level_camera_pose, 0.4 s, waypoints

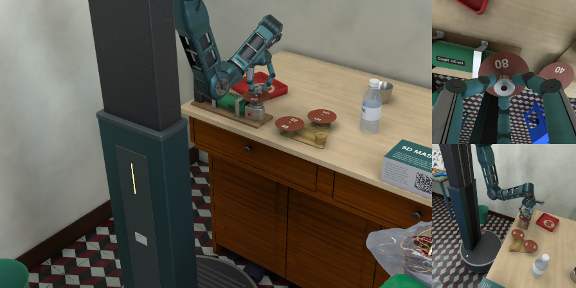R 108 883 1839, 0 100 0, 54 0 -84, 29, tips 0 -23 152, 20 12 151, -20 12 152. Base. Camera 1014, -2 51 86, 100 3 0
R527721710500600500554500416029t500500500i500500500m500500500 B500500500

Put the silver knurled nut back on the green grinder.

R527723710500600500553500415015t500508496i491495496m509495496
